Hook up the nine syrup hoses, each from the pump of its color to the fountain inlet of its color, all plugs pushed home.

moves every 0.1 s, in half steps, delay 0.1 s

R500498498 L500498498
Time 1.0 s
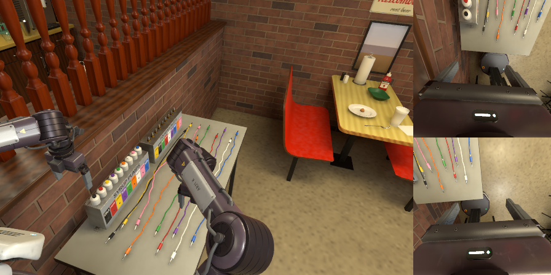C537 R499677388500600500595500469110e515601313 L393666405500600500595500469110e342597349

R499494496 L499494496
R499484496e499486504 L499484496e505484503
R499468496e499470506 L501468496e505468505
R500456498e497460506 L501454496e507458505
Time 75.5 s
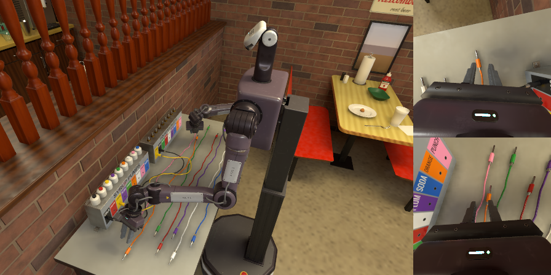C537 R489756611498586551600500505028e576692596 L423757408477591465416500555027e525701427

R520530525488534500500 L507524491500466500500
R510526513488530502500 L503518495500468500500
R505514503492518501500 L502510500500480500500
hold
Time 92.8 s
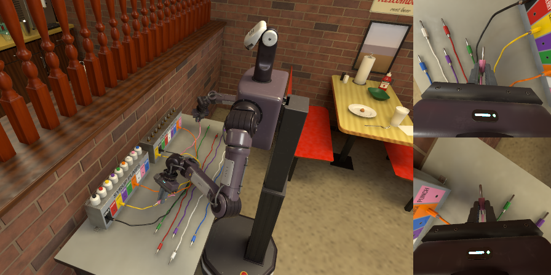C537 R493755646484591539593500537013e584689599 L456749456469590470430500572013e524690405

R486484476500472500500 L548512571502538498500
R482492477500472500500 L528514581502538498500
R480500477500470500500 L510516587502536500500
R481506481500470500500 L493516590500536500500
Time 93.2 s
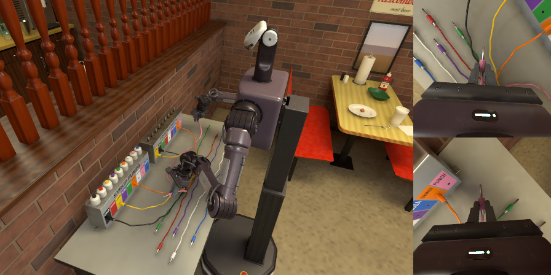C537 R490751642476590535582500557013e585687600 L466751471463591480453500588013e520687403

R481512483500470500500 L478516589500538500500
R480516487500470500500 L463516583502538500500
R480518489500470500500 L452518579502536500500
R481520493500472500500 L441518571502536500500e517534566
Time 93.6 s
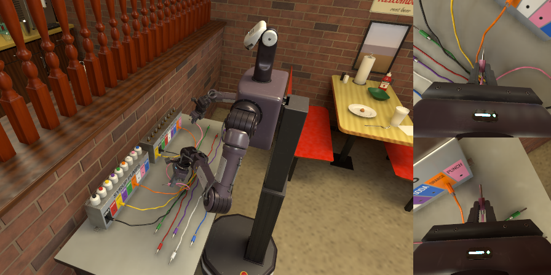C537 R485754638469591528567500574013e584685603 L461755491459591491480501598013e518694415

R481522497500472500500 L430518564502536500500e509528567
R482520499500470500500 L426518553502536500500e505524568
R486518498500470500500 L426516541502538502500e498516563
R490512500500470502500 L439512526500538502500e498508547
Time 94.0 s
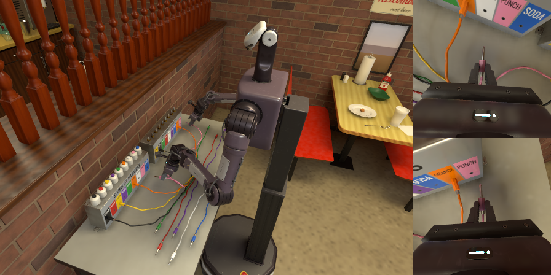C537 R480760638463591521549500587013e581684605 L446760506458591503508500600013e520701430

R494508499500472502500 L458508515500534500500e495504531
R500502498500484500500 L479502506502520500500
R501498496
L502500498500500502500
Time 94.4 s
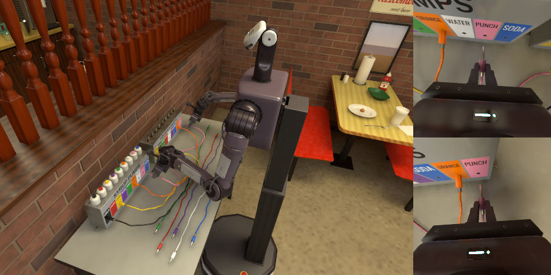C537 R479762638460591513531500595013e579683607 L436762510460591513531500595013e520702437

hold
L502498498500500500500
hold
hold
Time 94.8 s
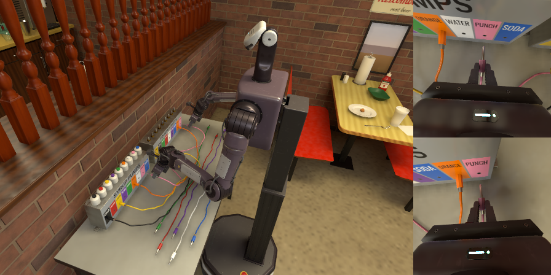C537 R478762638460591513531500595013e579683607 L436762510460591513531500595013e519702437

hold
hold
hold
R501498496
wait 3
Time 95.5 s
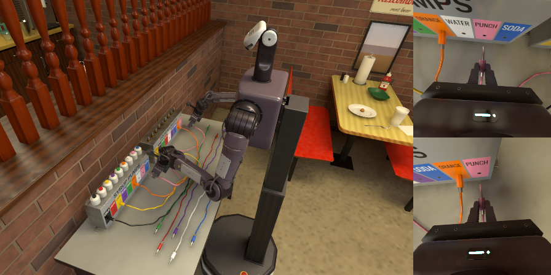C537 R478762638460591513532500595013e579683607 L436762510460591513531500595013e520702437

R485496505499500496500 L486496500496500488500
R469496509496500490500 L473494507492500477500
R469496507 L473496509495500483500
R476498504 L479498508
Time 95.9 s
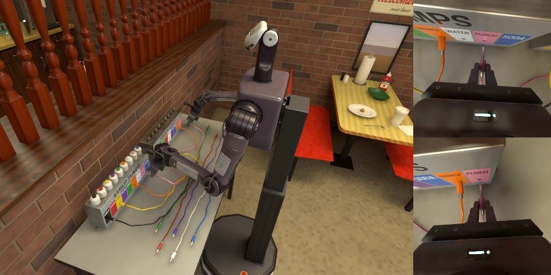C537 R474762639463592512532500595013e572683607 L433761512469595510531500595013e517702444

R486496500 L486498500
R488494502 L488496500
R486496502 L486496502
R486496502 L484496503
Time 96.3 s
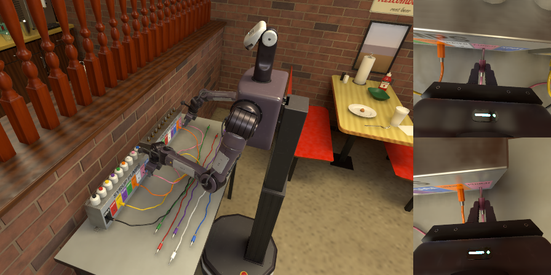C537 R471762640464593511531500595013e567683607 L429762513471595510532500595013e514702448

R490496502
hold
hold
L500500498500500500500
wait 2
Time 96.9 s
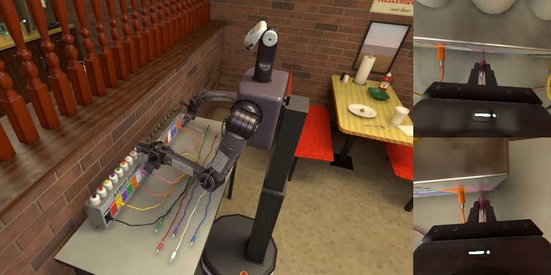C537 R470762641465593511531500595013e565683606 L428762513471595509531500595013e513701449

hold
L500500498500500500511
hold
hold
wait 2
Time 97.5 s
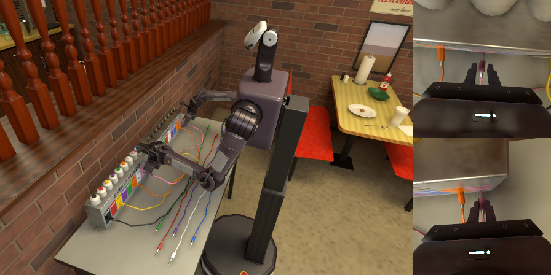C537 R470762641465593511531500595013e565683606 L428762513471595509531500595024e513701450

L500500498504500512500
L496500499508500523476
R496496501502500502500 L498500498507500519500
hold
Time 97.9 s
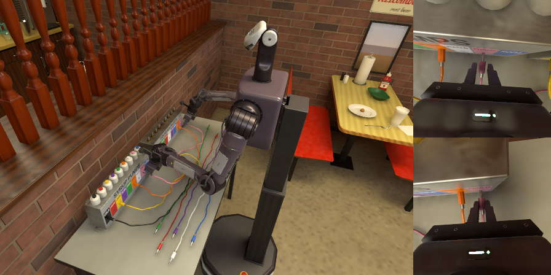C537 R469762641464593511531500595013e565683606 L427762513461591512531500595024e514701445

hold
hold
hold
hold
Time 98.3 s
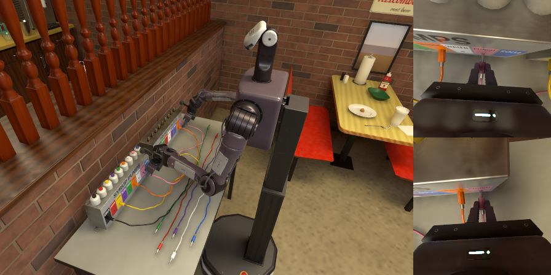C537 R469762641465593512531500595013e565683606 L427762513460591513531500595013e514701443

R488494502501500504500 L492496501500500502500
R475492506501500506500 L479494506501500504500
R467492508503502508500 L467492508503500506500
R463490510504502510500 L461492510503500508500
R462490512 L465492510
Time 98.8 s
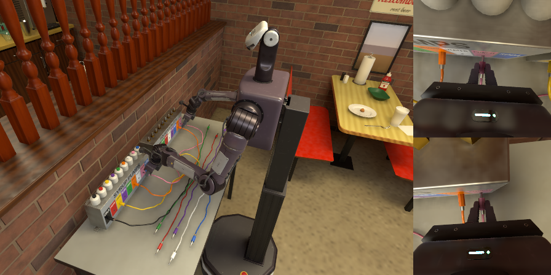C537 R468762641464593512531500595013e562683606 L425762514459590513532501595013e512701445

R460490513 L463490510
R463490510504500510500 L461490510505498507500
R467488508 L459490511506498509500
R465488510 L459490511
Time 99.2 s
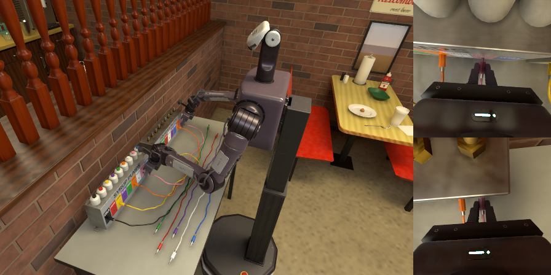C537 R466762642464592512531499595013e559682606 L424761514460591512531501595013e511700446

R463488510502502512500 L463490510506500509500
L463490510
R460488513
L465490510
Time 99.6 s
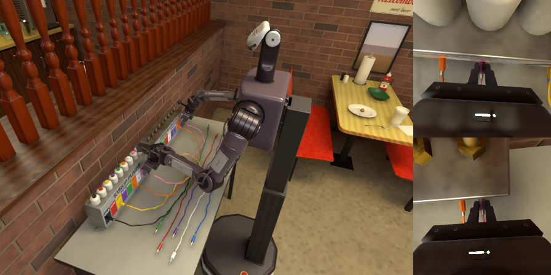C537 R465762642464593512531500595013e558682606 L423761515459590513532501595013e509700447

R462488512 L467490510
R479492506503502508500 L485494505503498504500
R500496498501502504500 L508498497502498500500
R506498497500500502500 L513500494502500498500
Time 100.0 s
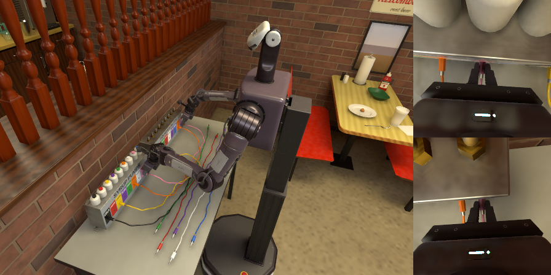C537 R465762642464593512531500595013e558682606 L422761515459590513531501595013e509700447

R506498497
L511500492
hold
hold
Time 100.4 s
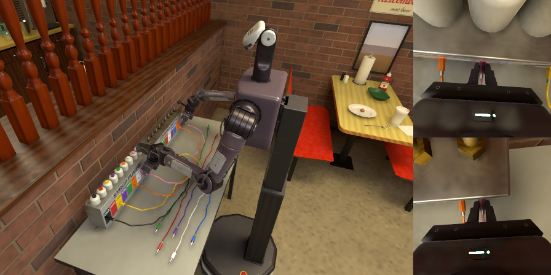C537 R465762642464593512531500595013e561682606 L422761515459590514531500595013e511701446

R502498498 L505500495
R499496496500500500514 L500500498500500500514
hold
L499498496
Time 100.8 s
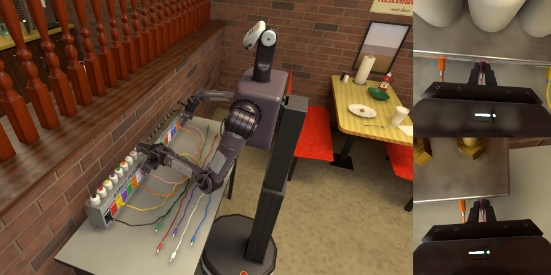C537 R465762642464593512531500595013e561682606 L422761515459590514531500595013e511700446

hold
hold
hold
L502496498500498500500
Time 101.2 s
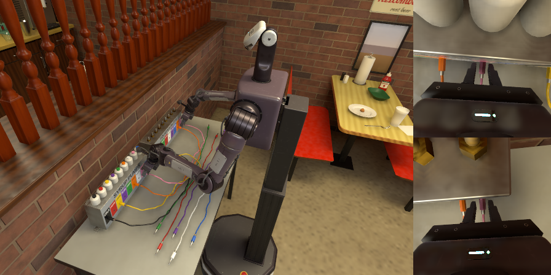C537 R465762642464593512531500595027e561682606 L422761515459590514531500595027e511700446

R508488499500504500500 L511484492500494500500
R517476495500512500500 L521468482500490500500
R527466493502524502500 L532460462500478500500
R536462494502532502500 L538458447500466500500
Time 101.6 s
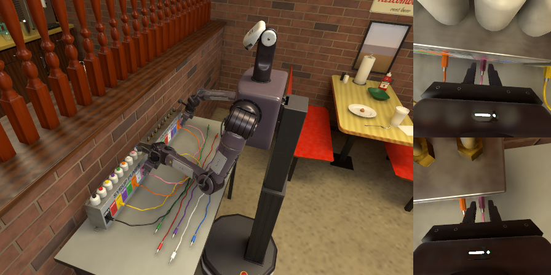C537 R467760642465593513535500594027e563683606 L424758513459590512527500596027e513701444

R540462497502536500500 L538466435500462500500
R544468499500538500500 L537474427500460500500
R549474500500540500500 L534482421500460500500
R551480504502538500500 L533488419500462500500
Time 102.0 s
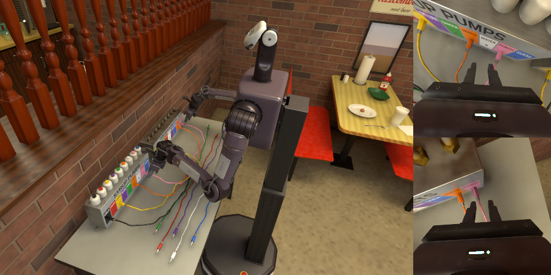C537 R475752641469592523559499581027e573685605 L432750500457590500500499600027e518701433

R554484505502538502500 L531492418500462498500
R556488507502538502500 L529494418500460498500
R556494507500538500500 L529498416500460500500
R554500509500538500500 L528504414500462500500
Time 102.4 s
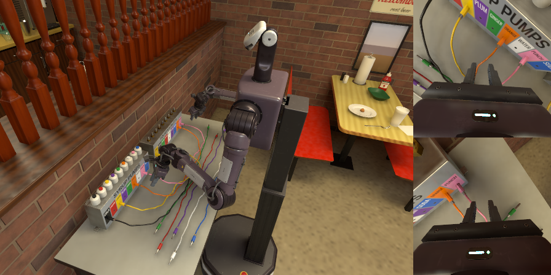C537 R487749643476592532580499560027e581687602 L439748482459591488470499595027e522698422

R553504512502538500500 L526508415498462500500
R552508510502538500500 L527510417498460500500
R552514510502538500500 L525512417500460500500
R553518512502538502500 L525514417500462498500
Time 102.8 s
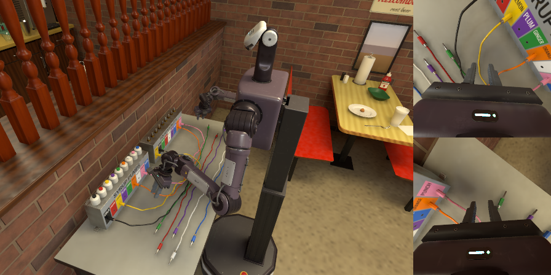C537 R499750645487592538594499535027e586690597 L445750464464590476443499582027e526695413

R551524512502538502500e515502493 L525520417500462498500
R545528513502538500500e508502497 L523524419500462500500
R536532510502538500500e497504494 L520530428500462500500
R525534506500538502500e491506493 L516534439498460500500
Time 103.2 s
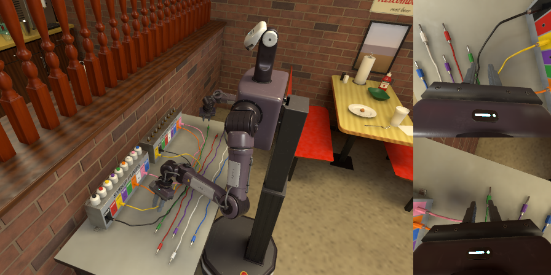C537 R509755648498591542600499506027e590691595 L450754446474591467422500562027e534694410

R517530503500538502500 L509536458498460500500
R508522501502536500500 L504530477500464500500
R502510498502522500500 L503516491500478500500
hold
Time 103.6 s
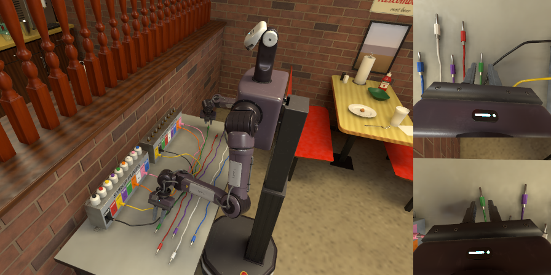C537 R513762649510591541597500477027e587692593 L452762436484591461407500537027e534696413

R504498497
hold
hold
hold
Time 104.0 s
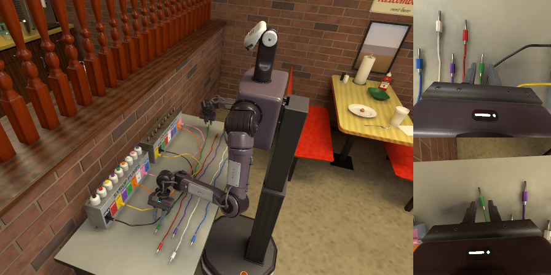C537 R513762649511591541597500474027e586693593 L452762436485590460406500534027e533696413

R500500500
R500500502 L502500500
hold
hold
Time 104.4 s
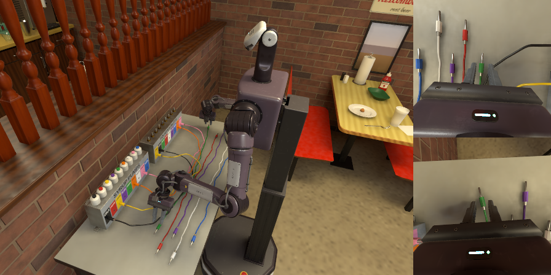C537 R513762649511591541597500474027e586693593 L452762436485590460406500534027e533696413

hold
R502520500500492500500 L503522504500500500494
R502542502500482500500 L505542507
R505544503500480500500 L505544507500498500500
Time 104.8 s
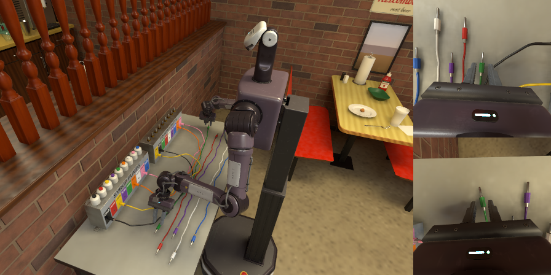C537 R513766649509591541598500478027e586692594 L452766437486590460406500534027e533696414

R504534501500482500500 L503534504
R502524500500488500500 L502524502
R502514498 L502516498
R500506498 L502510498
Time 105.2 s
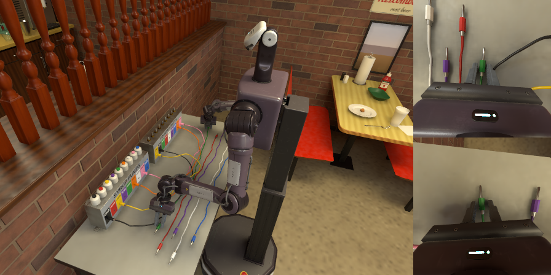C537 R514773650505591542599500489027e588689598 L453773438486590460406500533021e534699419

hold
hold
R502498498500500500473 L502500500500500500479
hold
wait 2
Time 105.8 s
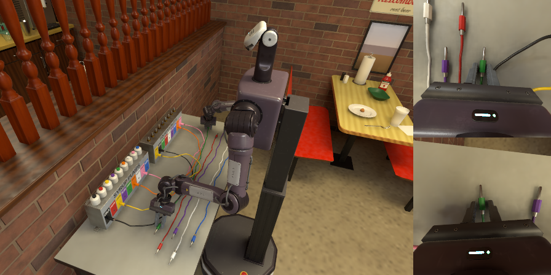C537 R513774650505591542599500489027e587689598 L453774438486590460406500533021e534699419

hold
hold
R502496498 L502498498
R499482496500496500500 L500488498502504500500
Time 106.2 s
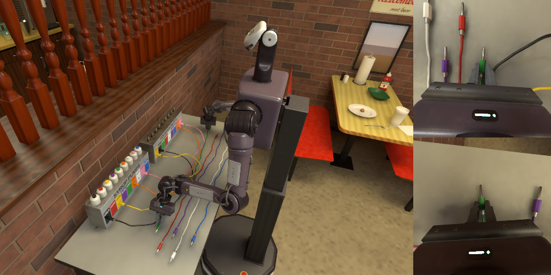C537 R513774650505591542599500489013e587689598 L453774438486590460406500533013e534699419

R494462491500490500500 L498476500502510500500
R488448478500482500500 L496466503500522500500
R479442461500474500500e516494501 L493458507500532500500
R468444444500468500500 L490454514500536500500
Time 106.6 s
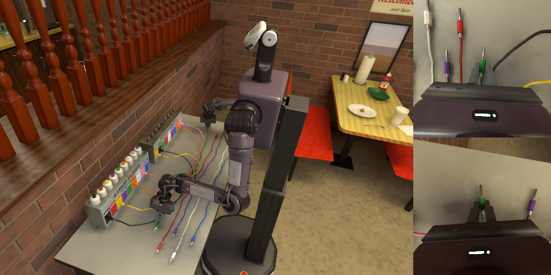C537 R512767648501591542600500497013e590689597 L452769438483591461409500542013e535698417

R461450434500468500500 L487452518500534502500
R457462426500470500500 L484456525500534500500
R455470422500470500500 L483460531500536500500
R454476420500468500500 L480464538500536500500
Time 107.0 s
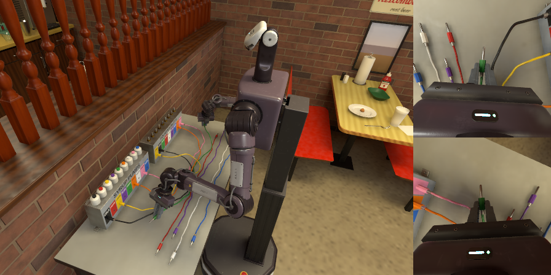C537 R504756634491590542598500521013e592689596 L449759443473591467423500564013e537695412

R454480420498468500500e482504501 L480470540500536500500
R454486420498470500500e476502504 L479478542500536500500
R452490421500470500500e472504503 L477484544502536502500
R452494421500468500500e470506501 L475488547502534502500
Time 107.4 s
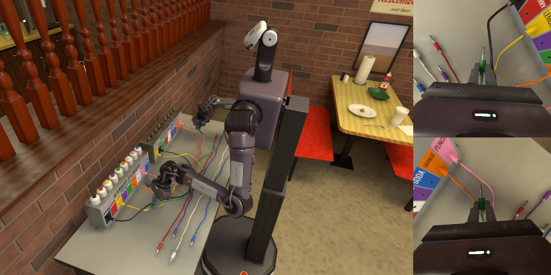C537 R493752617482591538590500544013e588690596 L445753451465590476444501583013e537696413

R452496421500468502500e466504504 L474492549500534500500
R450498421498470502500e462506502 L473500547500536500500
R450502421498470500500e456504501 L473504545502536500500
R451506423500468500500 L475508543500536500500e489512534
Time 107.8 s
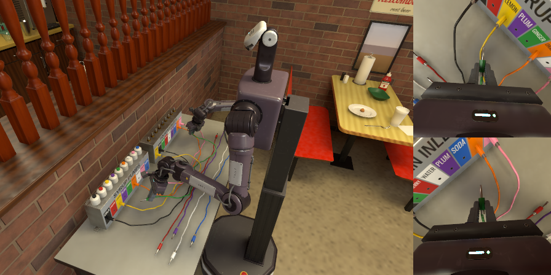C537 R482751600473590533577500564013e581691597 L439751462460591486468500595013e536699420

R449508423500468500500 L472514541500536500500e483510529
R445514426500470500500 L470520537500536500500e484512535
R444518430500470500500 L469524535502534500500
R447524440498468500500 L472526529502534502500
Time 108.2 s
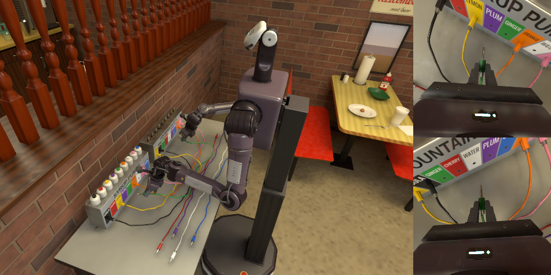C537 R470754583466591526560499580013e570691597 L432755472458591498496501600013e533701427

R451528451498468500500 L475526522500536502500
R463528470500470502500 L482522515500536500500
R474524488500472502500 L489516506500532500500
R488514498498482500500 L496508503500520500500
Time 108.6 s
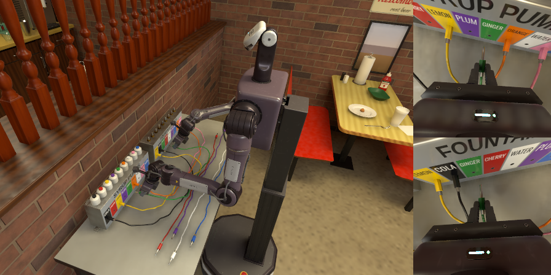C537 R458760572461591517539499592013e559690596 L426761477459591509523500597013e530703433

hold
hold
hold
hold
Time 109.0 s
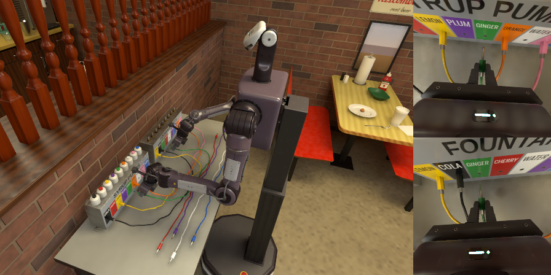C537 R457762572460591513531500595013e558689597 L425762477460591513531500595013e529703434

hold
hold
L502498502
hold
hold
